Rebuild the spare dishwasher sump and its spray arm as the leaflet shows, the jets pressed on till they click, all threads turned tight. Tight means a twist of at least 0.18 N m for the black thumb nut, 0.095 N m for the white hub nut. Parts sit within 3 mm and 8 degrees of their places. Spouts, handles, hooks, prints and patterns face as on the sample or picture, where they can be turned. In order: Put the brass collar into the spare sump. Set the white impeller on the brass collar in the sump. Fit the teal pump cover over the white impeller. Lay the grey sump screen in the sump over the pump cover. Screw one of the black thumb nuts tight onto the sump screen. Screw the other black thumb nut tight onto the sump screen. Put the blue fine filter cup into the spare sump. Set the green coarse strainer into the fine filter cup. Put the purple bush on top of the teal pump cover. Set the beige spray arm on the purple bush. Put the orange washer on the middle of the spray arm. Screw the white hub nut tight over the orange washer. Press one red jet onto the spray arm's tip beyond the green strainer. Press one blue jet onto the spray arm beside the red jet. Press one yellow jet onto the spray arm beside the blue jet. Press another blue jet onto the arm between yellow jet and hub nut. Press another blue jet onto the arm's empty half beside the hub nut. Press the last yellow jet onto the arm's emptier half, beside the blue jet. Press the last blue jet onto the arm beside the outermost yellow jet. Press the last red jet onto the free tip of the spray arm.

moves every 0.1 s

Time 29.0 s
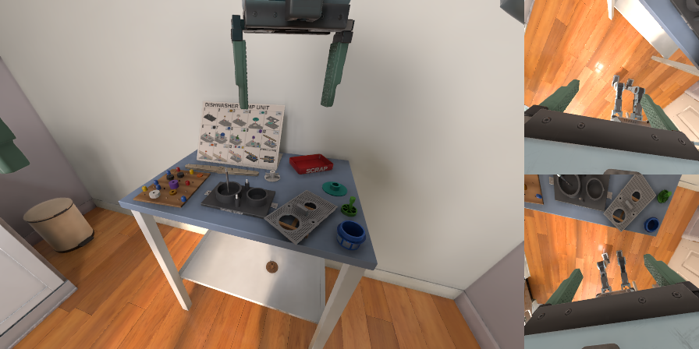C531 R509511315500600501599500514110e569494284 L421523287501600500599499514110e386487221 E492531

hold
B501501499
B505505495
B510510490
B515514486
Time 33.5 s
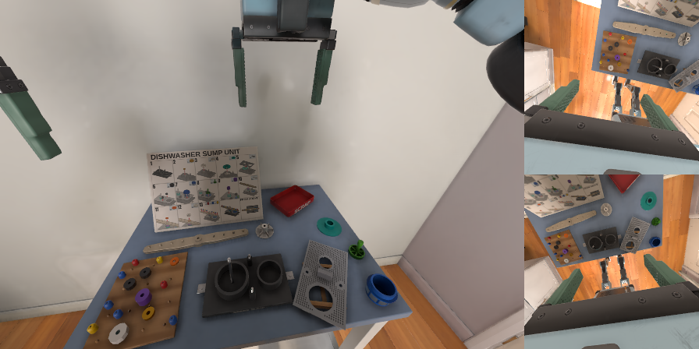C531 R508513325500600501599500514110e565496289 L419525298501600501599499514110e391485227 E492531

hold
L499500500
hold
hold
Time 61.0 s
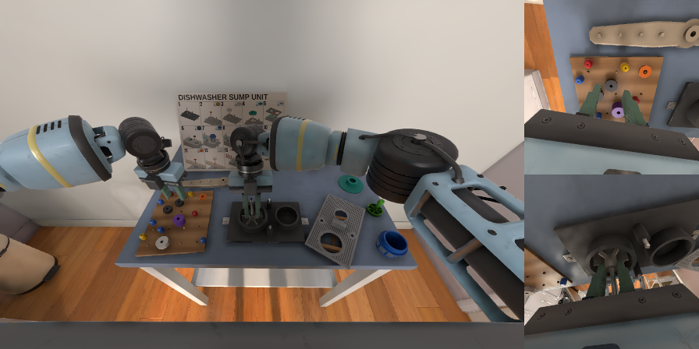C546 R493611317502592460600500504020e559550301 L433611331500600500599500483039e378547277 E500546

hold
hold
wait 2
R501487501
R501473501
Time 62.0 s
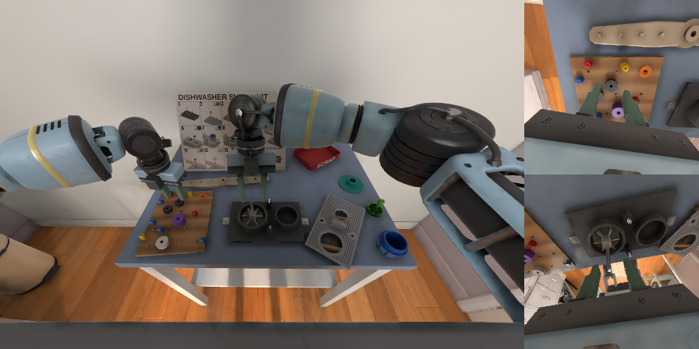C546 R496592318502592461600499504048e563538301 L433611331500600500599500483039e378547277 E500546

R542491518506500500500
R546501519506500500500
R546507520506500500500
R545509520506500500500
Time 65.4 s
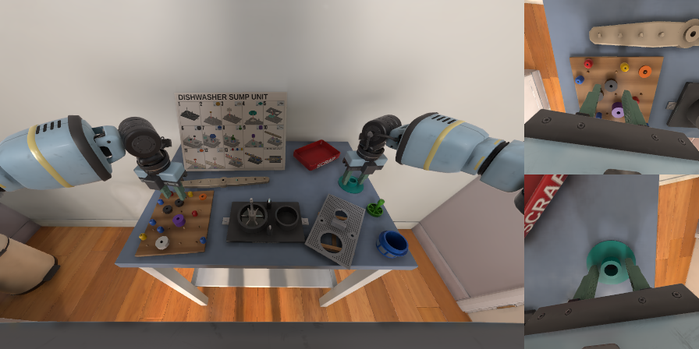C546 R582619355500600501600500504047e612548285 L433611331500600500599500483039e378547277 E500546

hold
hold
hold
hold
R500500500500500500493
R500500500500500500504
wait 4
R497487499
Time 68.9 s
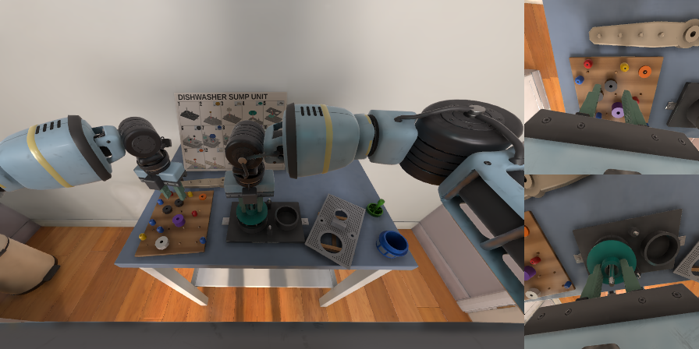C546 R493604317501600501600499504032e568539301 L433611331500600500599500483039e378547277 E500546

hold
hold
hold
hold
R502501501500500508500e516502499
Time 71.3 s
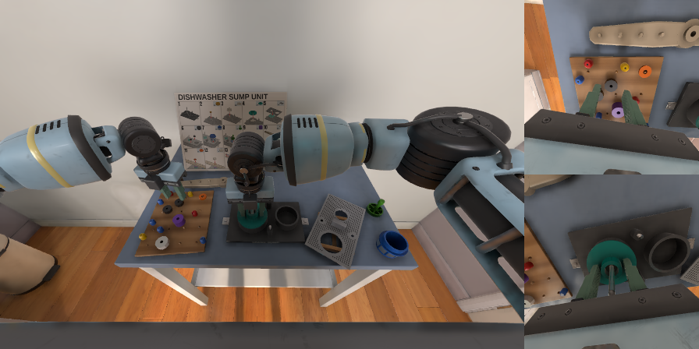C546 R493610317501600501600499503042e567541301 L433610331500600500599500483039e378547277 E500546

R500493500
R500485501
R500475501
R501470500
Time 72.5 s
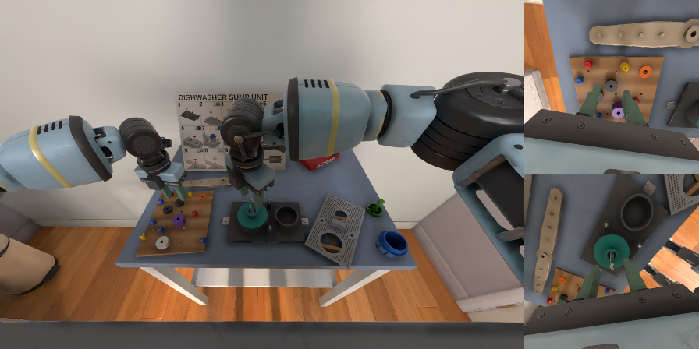C546 R493594318501600500562499421042e567530300 L433611332500600500599500483039e378547277 E500546

R507496500500537500500
R514494499500521500483
R527498497500515500500e526493496
R539505496500516500500e537493493
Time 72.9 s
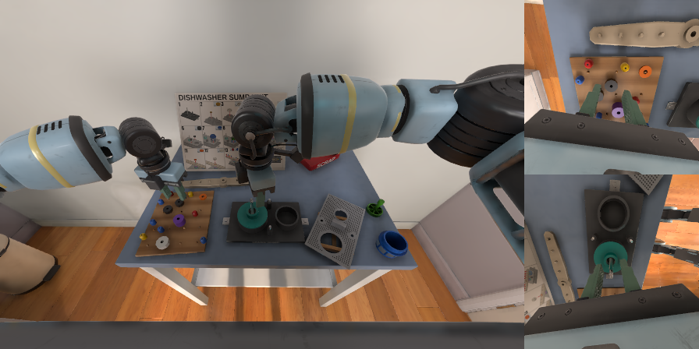C546 R498592317501600500527500404031e574527299 L433611332500600500599500483039e378547277 E500546

R545508495500518500500e543497491
R545509495500518500500
R545510495500518500500
R545508496500518500500
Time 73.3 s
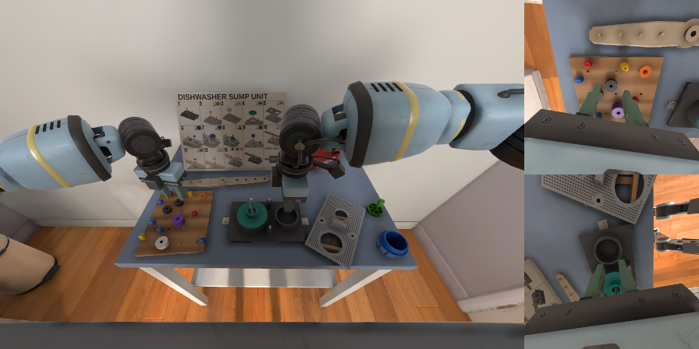C546 R519596315500600500497500400025e592527294 L433610331500600500599500483039e378547277 E500546

R546509495500519500500
R545509495500519500500
R545509495500518499500e537502478
R544510496500518499500e534502477
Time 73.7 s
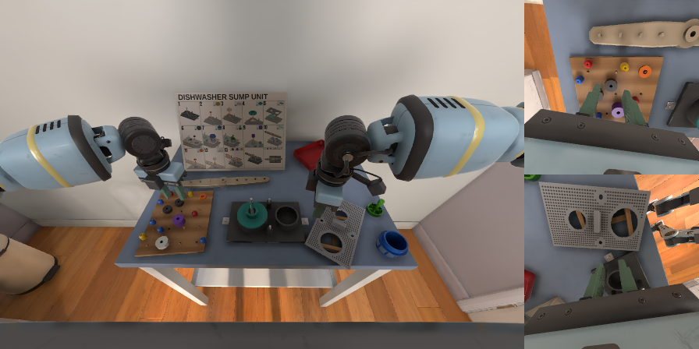C546 R539600313500600501469501405025e609529286 L433611331500600500599500483039e378547277 E500546

R542510496500518500500e532504476
R538512496500517500500
R525514497500512499500
R511515499500507499500
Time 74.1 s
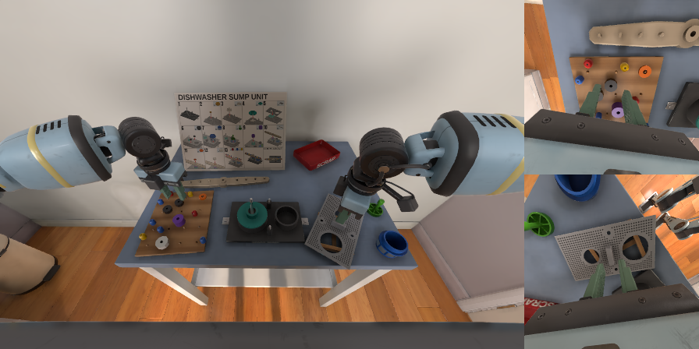C546 R554604311500600501449501414025e621532277 L433611331500600500599500483039e378547277 E500546

R503510500
hold
hold
hold
hold
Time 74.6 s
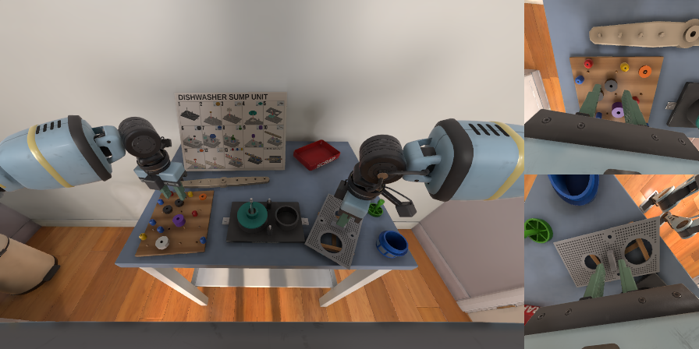C546 R556608311501600501446501416025e621533277 L433611331500600500599500483039e378547277 E500546

R499510500
R499519500
R500521500
R500516501
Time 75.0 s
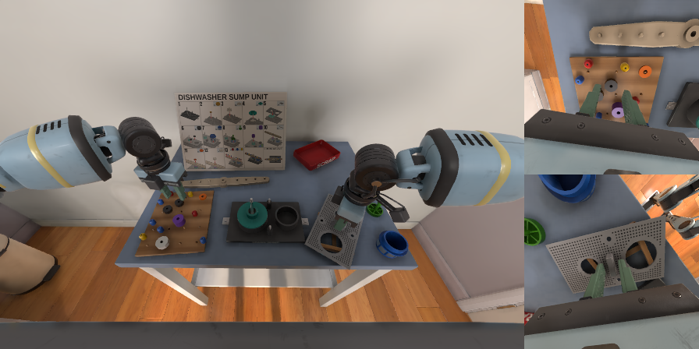C546 R555614311501600501446501416025e621536278 L433611331500600500599500483039e378547277 E500546

R500509500
hold
hold
R500500500
R500500500500500500475
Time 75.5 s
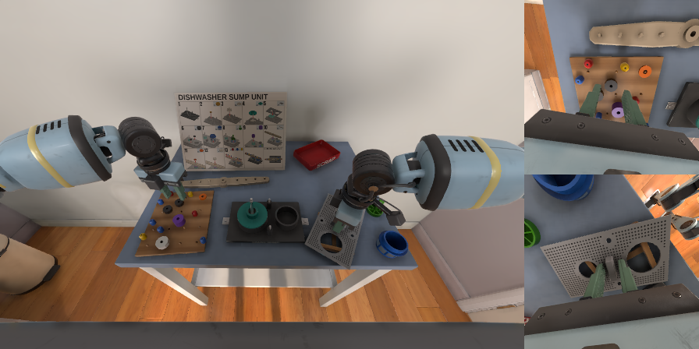C546 R555616311501600501446501416025e620537278 L433611331500600500599500483039e378547277 E500546

hold
hold
hold
hold
hold
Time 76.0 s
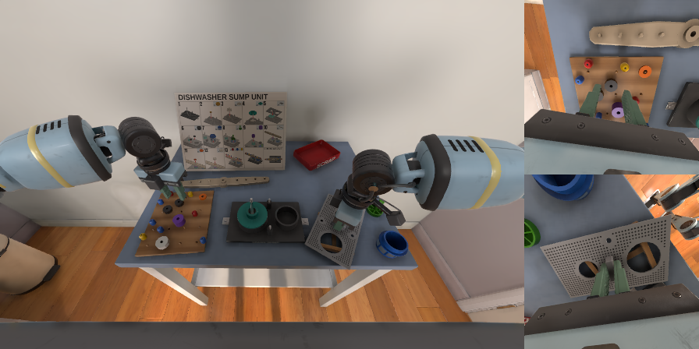C546 R555616311501600501446501416010e620537278 L433611331500600500599500483039e378547277 E500546

R499492500500497500500 L500510500
R498483501500493500500 L499519499
R494481502500488500500 L499520499
R489484501500483501500e493488504 L499516500
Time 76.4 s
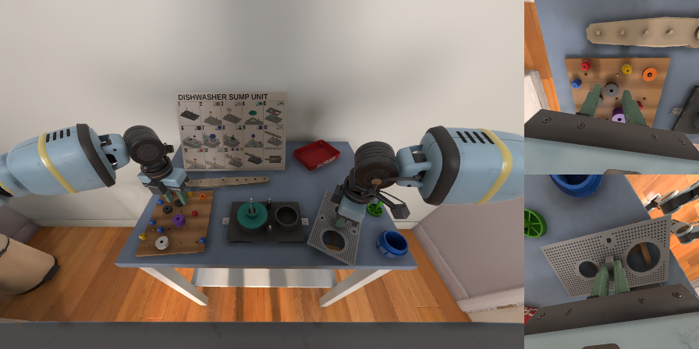C546 R554611311501600501455501411010e620535278 L432617331500600500599500483039e378550277 E500546

R486486501500480500500e490489507 L500510500
R485486502500480500500
R484488502499481500500
R484487503500481500500
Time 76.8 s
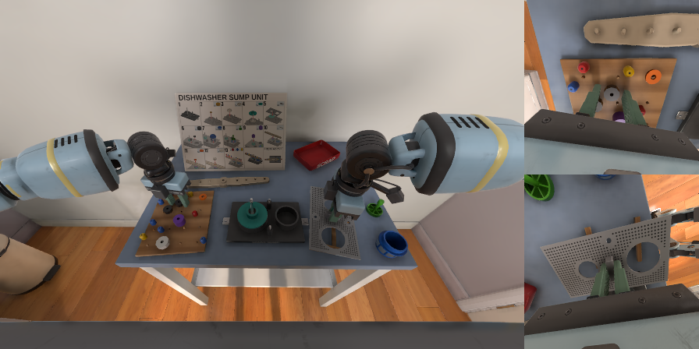C546 R548605312500600500483500402010e616532282 L432620331500600500599500483039e379551278 E500546

R484487502500481500500
R484487502500481500500
R483488502500481500500
R483488502500480501500
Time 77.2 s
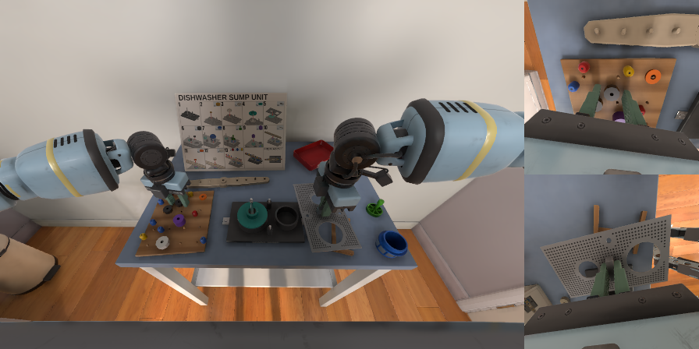C546 R541600313501600500512500401010e610529285 L432620331500600500599500483039e378551278 E500546

R484487502500480500500e487492507
R484487502500481500500e485490507
R483487502500481500500
R483487502500481500500
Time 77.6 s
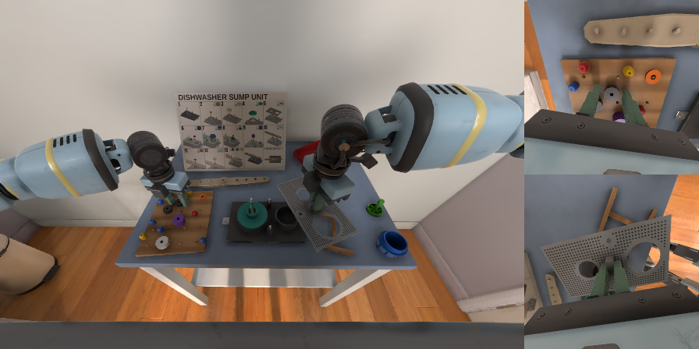C546 R533594314501600500540500409010e605526288 L432619331500600500599500483039e378551277 E500546

R484488502500481500500
R484489502500480501500
R484490502500480501500
R483490502500481500500
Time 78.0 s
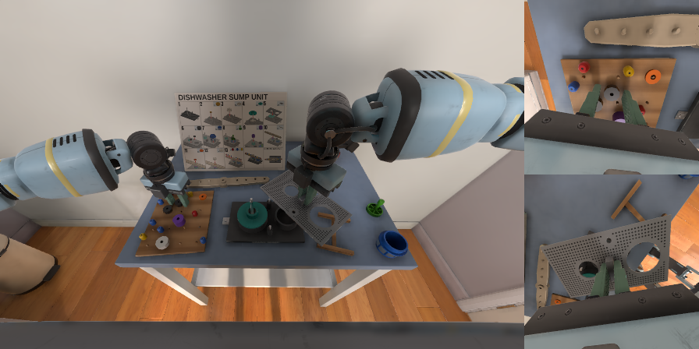C546 R527590315500600500563500422010e599525291 L432619331500600500599500483039e378551277 E500546

R482492503500481500500
R481493503500481500500
R482494502501481500500
R482494502501481500500
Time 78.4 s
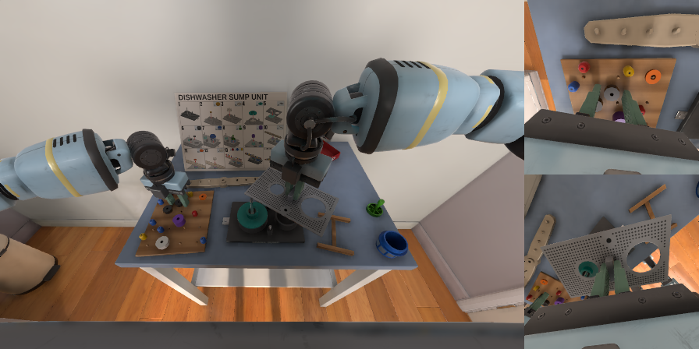C546 R518586316500600501584500446010e592525294 L432619331500600500599500483039e378551277 E500546

R481496502500481500500e483496505
R481498502500480500500
R481500503501480500500
R482502503500481500500
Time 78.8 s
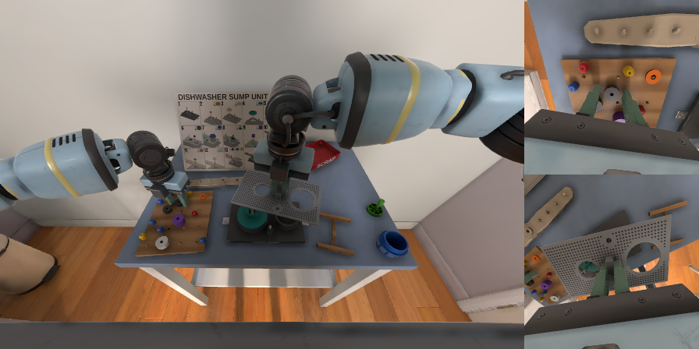C546 R510585317501600501597500474010e584524296 L432619331500600500599500483039e378551277 E500546

R484505502500481500500
R487510501500482501500
R492527500500489501500
R497541500500496500500
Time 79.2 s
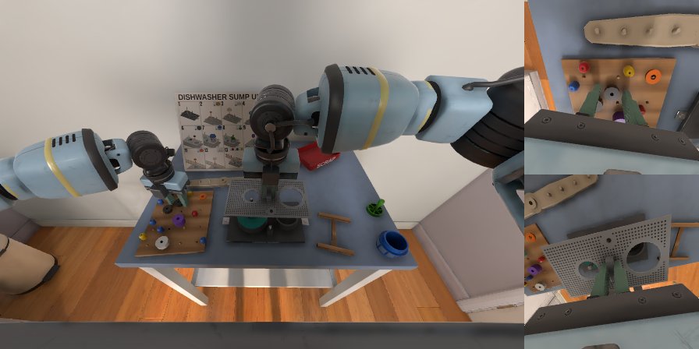C546 R505591317500600501600500497010e579529298 L432619331500600500599500483039e378551277 E500546

R500539499
R500527500
R500513500
R500504500
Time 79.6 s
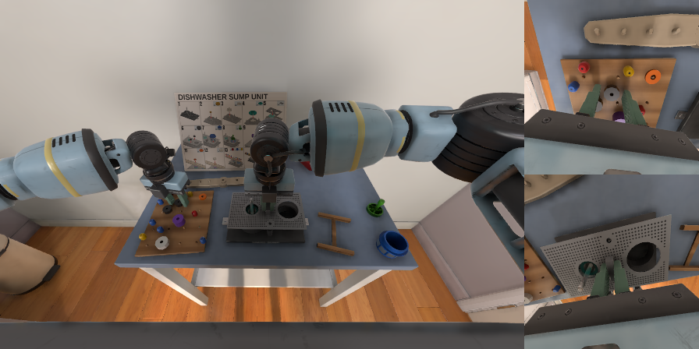C546 R504603317500600501600500498010e578535300 L432619331500600500599500483039e378551277 E500546

hold
hold
hold
R500501500 L500500500500500501483
R500503500
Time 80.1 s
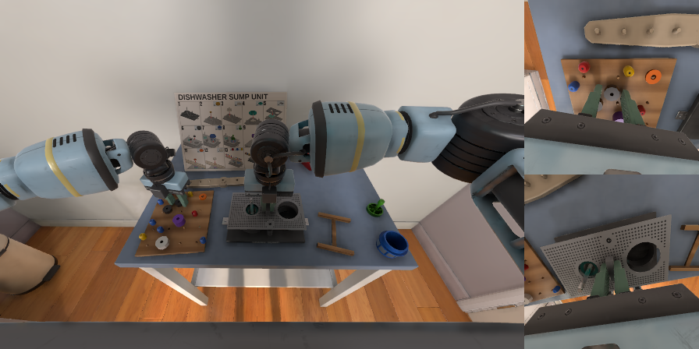C546 R505604317500600501600500498010e578536300 L432619331499600500599501483027e379550278 E500546

R500504500
R500504500
R500506500
R500508500e498500500 L500500500500500499496
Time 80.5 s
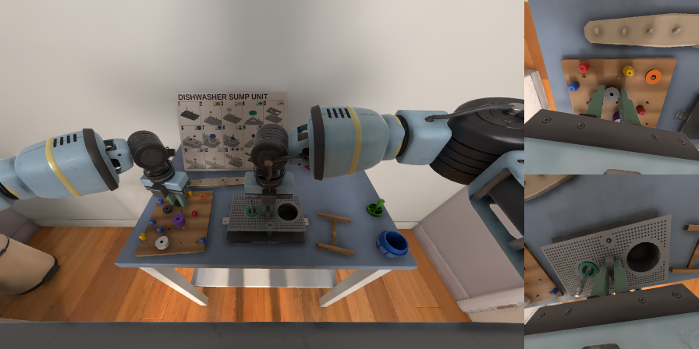C546 R505606317500600501600500498010e578537300 L432619331500600500599500483025e379551278 E500546

R500509500
R500508500
hold
R500501500
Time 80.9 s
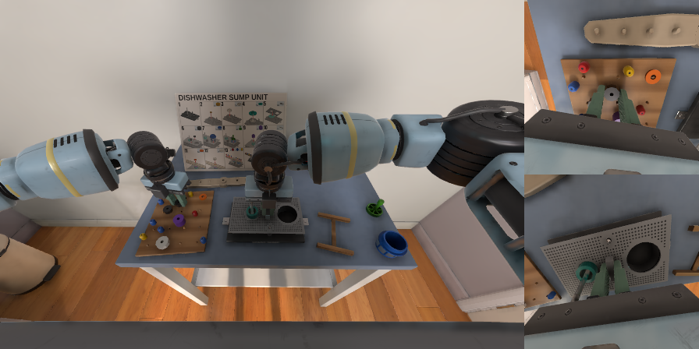C546 R505609318500600501600500498010e578538300 L432620331500600500599500483025e378551278 E500546

hold
hold
R500500500500500500510
R500500500500500500509
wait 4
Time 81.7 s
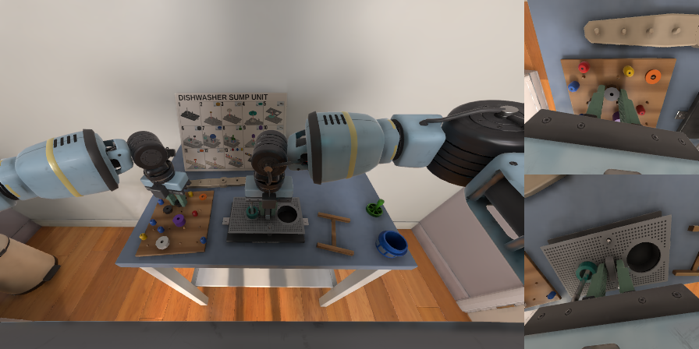C546 R505609318500600501600500498019e578538300 L432620331500600500599500483025e378551278 E500546

R501487500 L505488500500497501500
R506475498500500500540 L512477500500494501500
R524475494500500500540 L529476499500489500500e513488513
R542484490500500500540 L544483497500486500500e523491521
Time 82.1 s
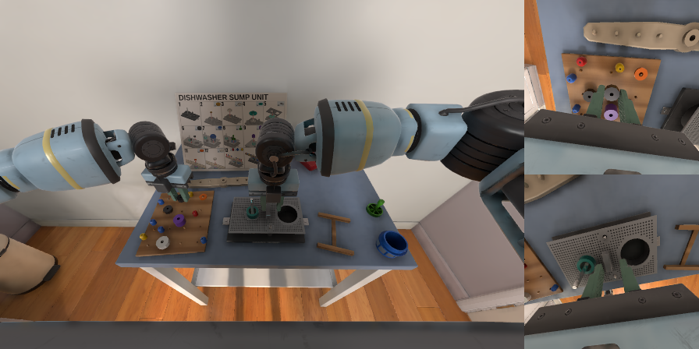C546 R509602316500600501600500498036e583534299 L439612331500600500600500493025e382548281 E500546

R551491489500500500532 L552487497500485500500e531495525
R553497488 L553490497500485500500e533497524
R553500487 L553492497500484499500e536497523
R553501486 L553492497500484499500
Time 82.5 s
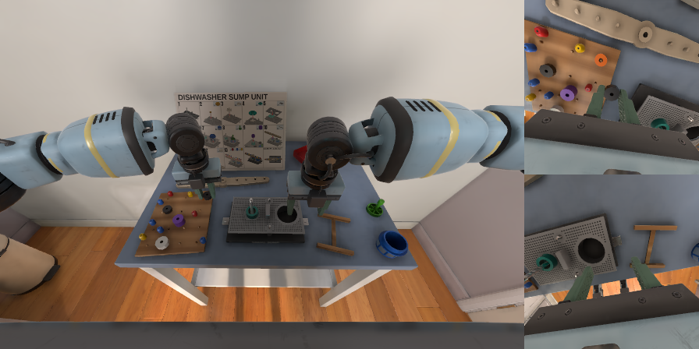C546 R528599312500600501600500498068e604532289 L458608330499600500599501513025e395545291 E500546

R553500487 L554491498500485500500
R553501487 L554493498500485500500
R553500487e541502461 L554494498500485500500e544496515
R553500487e539503457 L553494498500485500500e547495513
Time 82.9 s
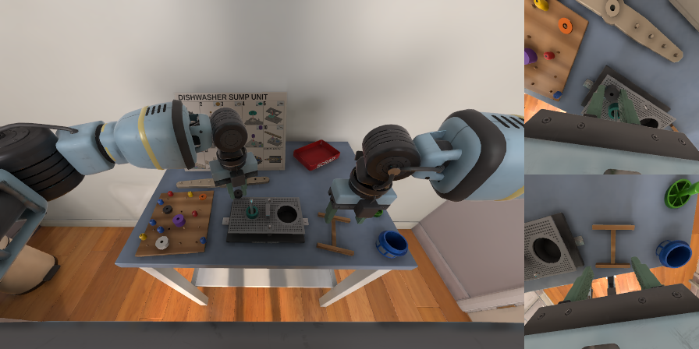C546 R554600305500600501600500498068e624534274 L485604329500600499593501538025e414545299 E500546

R553500487e536506454 L551495497501485500500e546497510
R553501487 L547498497501486500500e543500506
R552501488 L532504499500489499500e529503503
R548503489 L516510500500493499500
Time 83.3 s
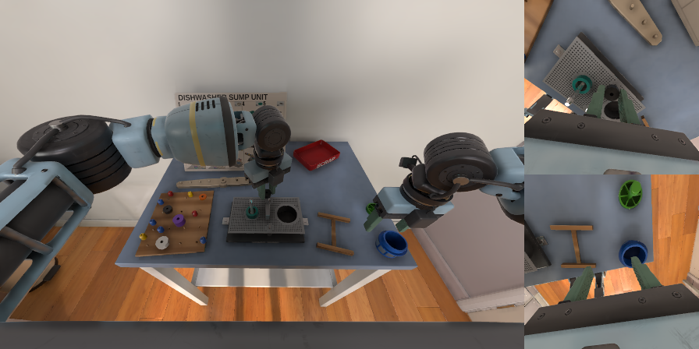C546 R577600300500600501600500498068e638537253 L504603328500600500583501556025e432544302 E500546

R532510492 L504510500
R516513496
R506510499
R501504500
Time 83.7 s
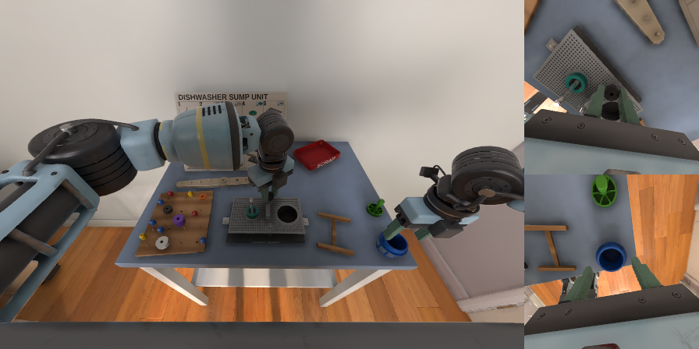C546 R587604297500600501600500498068e643541244 L506606328500600500582500558025e433545302 E500546

hold
hold
hold
L500502500
L500504500
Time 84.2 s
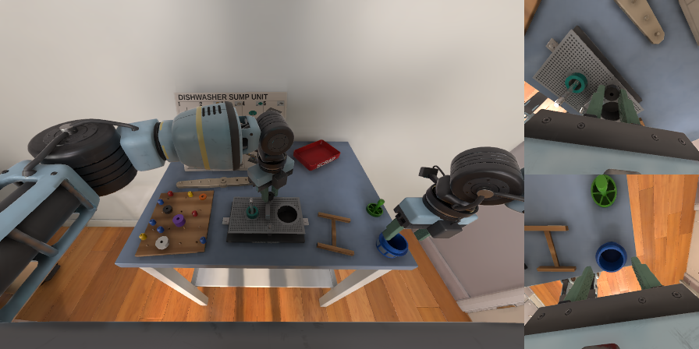C546 R587604297500600501600500498068e642541244 L506606328500600500582500558025e433546302 E500546

L500504500
L500504500500499500500
L500506500
L500508500
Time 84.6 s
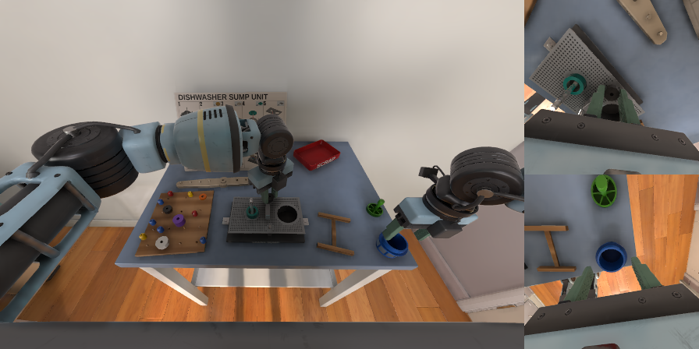C546 R587604297500600501600500498068e642541244 L506608328500600500581500558025e433547302 E500546

hold
L500502500
hold
hold
L500501500500523500500
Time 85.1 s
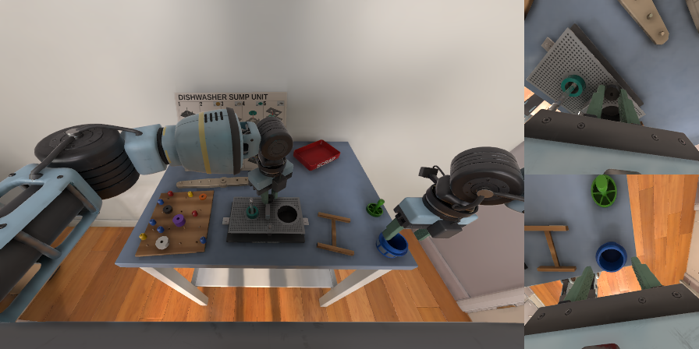C546 R587604297500600501600500498068e642541244 L505609328500600500583500555025e433547302 E500546

L500501500500545500500
L500501500500553500500e501498500
L500501500500554501500
L500501500500554501500
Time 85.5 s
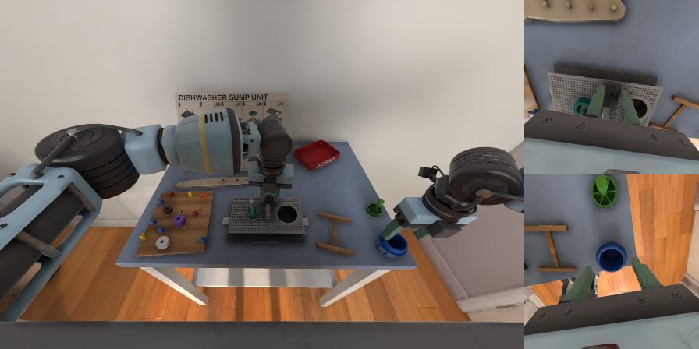C546 R587604297500600501600500498068e642541244 L505609328500600500598500480025e433547302 E500546

L500501500500553501500
L500501500500554501500e500498500
L500501500500554501500
L500501500500554501500
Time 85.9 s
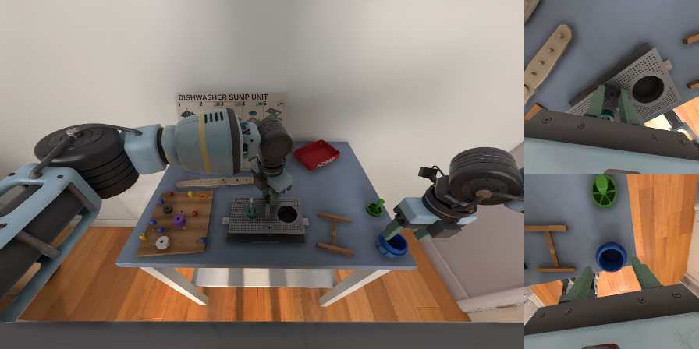C546 R587604297500600501600500498068e642541244 L505609328500600500554500416025e433547302 E500546

L500501500500553501500e501498500
L501501500500553500500
L501501500500554500500
L501501499500554500500e499499500
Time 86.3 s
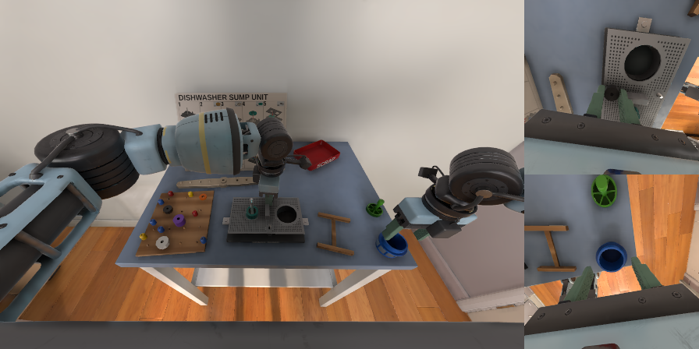C546 R587604297500600501600500498068e642541244 L505609328500600500487500401025e433547302 E500546

L501501499500554500500
L501501499500554501500
L501501499500553501500
L501501499499553500500e500498500
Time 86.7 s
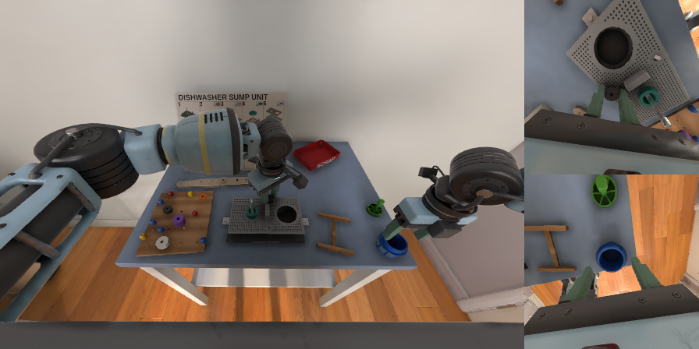C546 R587604297500600501600500498068e642541244 L505609328500600501420500440025e433547302 E500546

L500501499499554500500
L500501499500554501500
L500501499500554501500
L500501499499554501500e501499500
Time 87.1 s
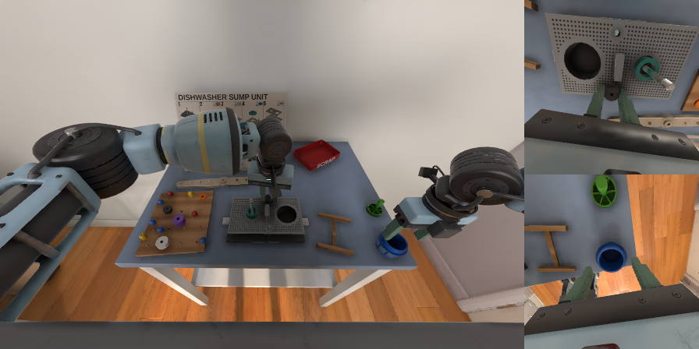C546 R587604297500600501600500498068e642541244 L505609328500600501401500516025e433547302 E500546

L500501499499553501500
L500501499500553500500
L500501499500550500500e500499500
L500501499500532500500
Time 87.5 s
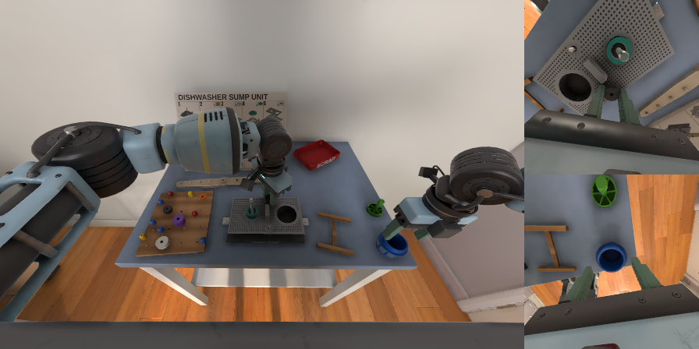C546 R587604297500600501600500498068e642541244 L505609328500600500441500581025e433547302 E500546

hold
hold
hold
L500500499500500500510
L500500499500500500506
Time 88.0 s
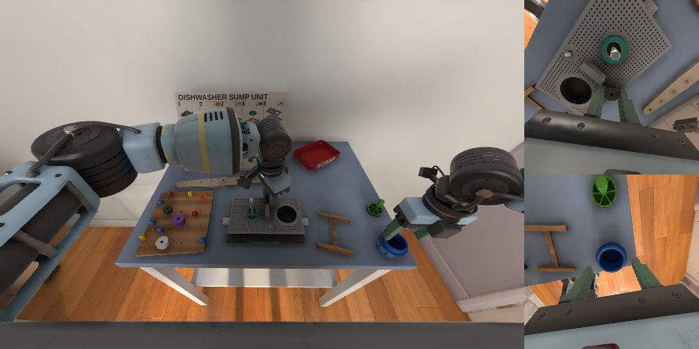C546 R587604297500600501600500498068e642541244 L506609328501600500450500586029e433546302 E500546

hold
hold
L499496500
L499488500
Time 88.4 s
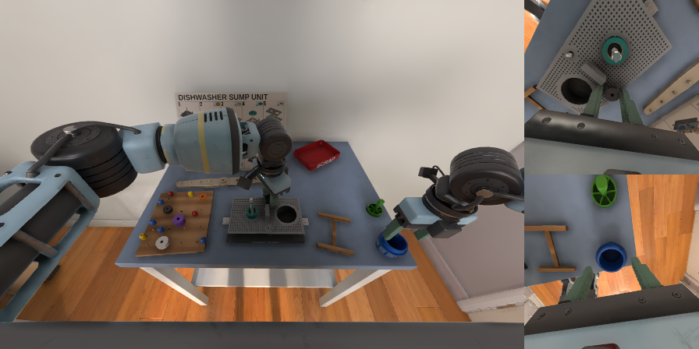C546 R587604297500600501600500498068e642541244 L506609328501600500450500586031e433546302 E500546

L500486500500488500500
L501493500500467500500
L500499500500453500500e501498500
L500500500500448500500
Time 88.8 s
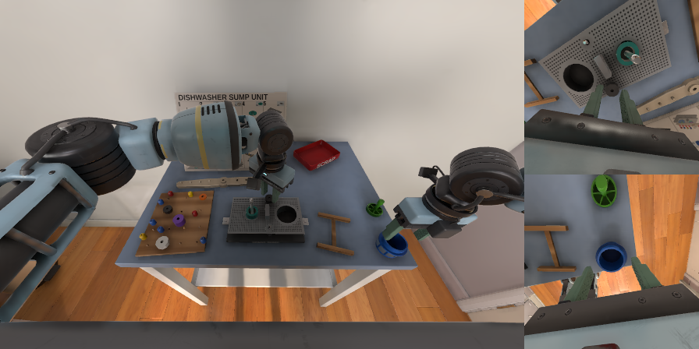C546 R587604297500600501600500498068e642541244 L505606328500600500419500559031e433545302 E500546

L500500500500447500500
L500501500500448500500e501499500
L500500500500448500500
L500499500500447499500
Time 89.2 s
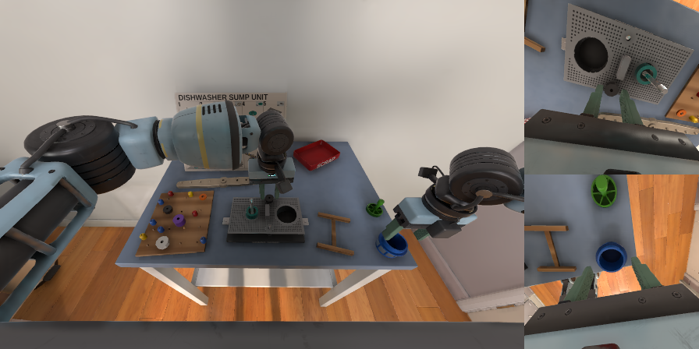C546 R587604297500600501600500498068e642541244 L505605328500600500401500485031e433544302 E500546

L500500500500447499500e499499500
L500500500500448500500
L500500500500448500500
L500501500500447500500e501499500
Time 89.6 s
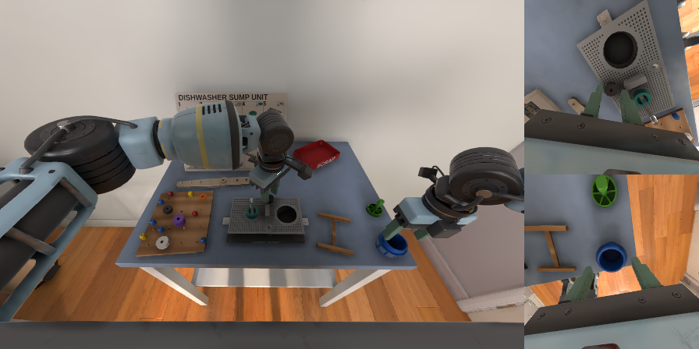C546 R587604297500600501600500498068e642541244 L505605328500600500441500419031e433544302 E500546

L500500500500447500500
L500500500500448500500
L500501500500448500500e500499500
L500500500500447500500
